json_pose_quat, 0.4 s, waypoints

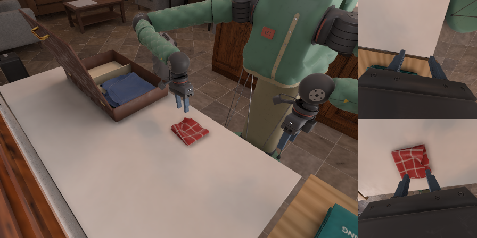R 602 -137 122, 2 17 -98, -9 -98 -18, 42. L 531 294 189, 10 -1 -99, -99 10 -10, 61. Base. Camera 1146 393 736, -52 -53 -67, -72 69 1
{"right": {"position": [0.602, -0.137, 0.122], "rotation": [0.088, -0.995, 0.047, -0.007], "gripper": 0.042}, "left": {"position": [0.531, 0.294, 0.189], "rotation": [0.036, -0.672, 0.739, -0.037], "gripper": 0.061}, "base": [0.000, 0.000, 0.000]}

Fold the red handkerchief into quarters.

{"right": {"position": [0.605, -0.068, 0.096], "rotation": [0.006, -0.999, 0.044, -0.002]}, "left": {"position": [0.531, 0.295, 0.188]}, "base": [0.000, 0.000, -0.001]}
